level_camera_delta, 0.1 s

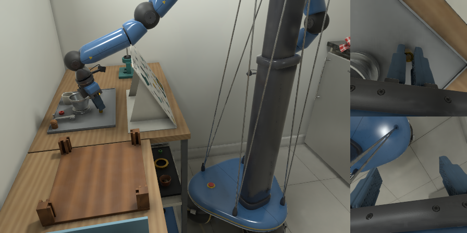R 482 680 1428, -5 99 9, 19 -8 98, 94. L -327 522 1030, 23 95 20, 65 0 -76, 15. Base. Camera 1420, -1 49 87, 100 2 0

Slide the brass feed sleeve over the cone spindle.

R500500500 L498471510501499498485 B500500500
